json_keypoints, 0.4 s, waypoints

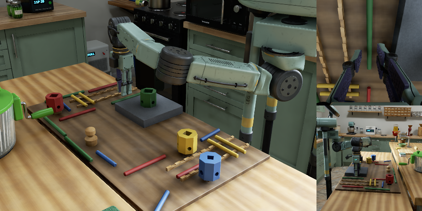R 369 -554 62, 0 0 -100, 21 98 0, 30. Base. Camera 1347 369 621, -72 -55 -43, -61 80 -1
{"arm": {"points": [368.6, -554.1, 182.1, 363.8, -578.3, 62.1, 374.5, -529.5, 62.2]}, "base": [0.0, 0.0, 0.000]}

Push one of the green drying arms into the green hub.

{"arm": {"points": [368.6, -554.1, 159.2, 363.7, -578.4, 39.2, 374.4, -529.6, 39.3]}}
